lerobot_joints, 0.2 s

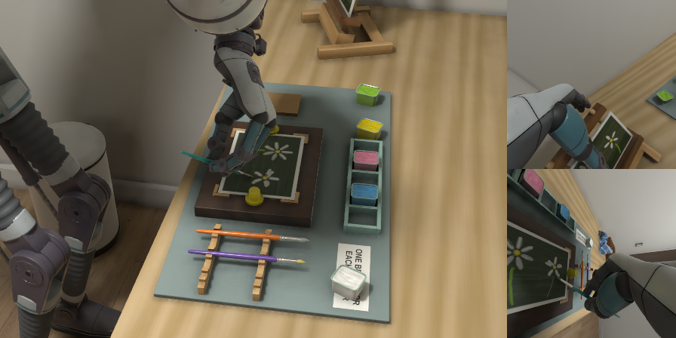R joints 122 19 -131 118 -105 105 -61, 525 -166 105, -37 -54 -76, 83 -56 0, 2, tips 22 46 153, 34 69 155, 8 68 155. L joints 35 44 11 116 45 -93 11, 636 473 222, 0 0 -100, -100 0 0, 119, tips 21 13 152, 30 -130 154, 6 -130 154. Torso joints 494. Camera 833 -976 781, -23 74 -63, 96 29 -1
{"right_j1.pos": 121.7, "right_j2.pos": 19.3, "right_j3.pos": -130.8, "right_j4.pos": 117.5, "right_j5.pos": -105.2, "right_j6.pos": 104.6, "right_j7.pos": -61.4, "right_grip.pos": 1, "right_thumb_x.pos": 21.6, "right_thumb_y.pos": 46.3, "right_thumb_z.pos": 153.1, "right_index_x.pos": 34.3, "right_index_y.pos": 68.7, "right_index_z.pos": 155.2, "right_middle_x.pos": 8.1, "right_middle_y.pos": 67.9, "right_middle_z.pos": 154.6, "left_j1.pos": 34.9, "left_j2.pos": 44.1, "left_j3.pos": 11.3, "left_j4.pos": 116.3, "left_j5.pos": 44.9, "left_j6.pos": -93.2, "left_j7.pos": 10.5, "left_grip.pos": 100, "left_thumb_x.pos": 21.3, "left_thumb_y.pos": 13.5, "left_thumb_z.pos": 151.9, "left_index_x.pos": 29.9, "left_index_y.pos": -129.6, "left_index_z.pos": 153.6, "left_middle_x.pos": 5.7, "left_middle_y.pos": -130.1, "left_middle_z.pos": 154.5, "t1.pos": 493.5}

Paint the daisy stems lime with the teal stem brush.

{"right_j1.pos": 121.2, "right_j2.pos": 19.2, "right_j3.pos": -131.1, "right_j4.pos": 117.4, "right_j5.pos": -105.6, "right_j6.pos": 104.4, "right_j7.pos": -61.1, "right_grip.pos": 0, "right_thumb_x.pos": 23.9, "right_thumb_y.pos": 61.1, "right_thumb_z.pos": 148.1, "right_index_x.pos": 32.1, "right_index_y.pos": 60.6, "right_index_z.pos": 151.9, "right_middle_x.pos": 8.1, "right_middle_y.pos": 60.0, "right_middle_z.pos": 150.7, "left_j1.pos": 34.9, "left_j2.pos": 44.1, "left_j3.pos": 11.3, "left_j4.pos": 116.3, "left_j5.pos": 44.9, "left_j6.pos": -93.2, "left_j7.pos": 10.5, "left_grip.pos": 100, "left_thumb_x.pos": 21.3, "left_thumb_y.pos": 13.5, "left_thumb_z.pos": 151.9, "left_index_x.pos": 29.9, "left_index_y.pos": -129.6, "left_index_z.pos": 153.6, "left_middle_x.pos": 5.7, "left_middle_y.pos": -130.1, "left_middle_z.pos": 154.5, "t1.pos": 493.5}
